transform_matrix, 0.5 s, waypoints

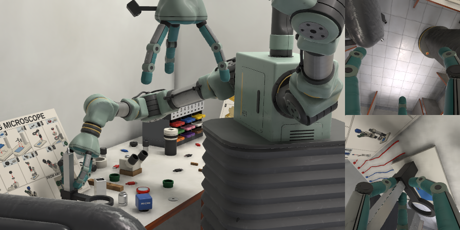R 581 -174 104, 37 38 -84, -92 30 -27, 29, tips 0 -22 146, 19 11 146, -19 11 147. L 426 420 505, -1 0 -100, 0 -100 0, 142, tips 0 82 147, 71 -41 147, -71 -41 147. Base. Camera 692 1380 638, -25 -95 -21, -97 25 2
right matrix: -0.151 -0.916 0.371 0.581 -0.873 0.300 0.385 -0.174 -0.464 -0.266 -0.845 0.104; gripper: 0.029; thumb: 0.000 -0.022 0.146; index: 0.019 0.011 0.146; middle: -0.019 0.011 0.147
left matrix: 1.000 0.000 -0.010 0.426 0.000 -1.000 0.003 0.420 -0.010 -0.003 -1.000 0.505; gripper: 0.142; thumb: 0.000 0.082 0.147; index: 0.071 -0.041 0.147; middle: -0.071 -0.041 0.147
base: 0.000 0.000 0.000

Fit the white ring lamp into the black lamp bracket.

right matrix: -0.151 -0.916 0.371 0.511 -0.873 0.300 0.385 -0.234 -0.464 -0.266 -0.845 0.168; gripper: 0.089; thumb: 0.000 -0.053 0.147; index: 0.045 0.026 0.147; middle: -0.045 0.026 0.147
left matrix: 1.000 0.000 -0.010 0.426 0.000 -1.000 0.003 0.420 -0.010 -0.003 -1.000 0.506
